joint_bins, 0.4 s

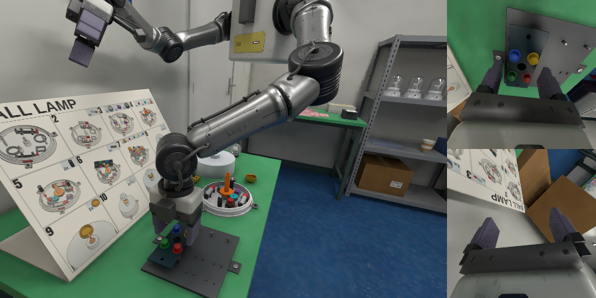R joints 67 -12 -49 55 49 -69 41, 661 185 403, 35 55 -76, -24 83 50, 94. L joints 47 44 -73 59 70 -63 54, 540 429 49, 0 0 -100, -63 77 0, 66. Torso joints 561. Base. Camera 655 778 380, -50 -79 -36, -86 51 7

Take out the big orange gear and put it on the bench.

128 128 128 129 128 128 128 255 127 161 121 205 118 117 176 70 128 128 128 128
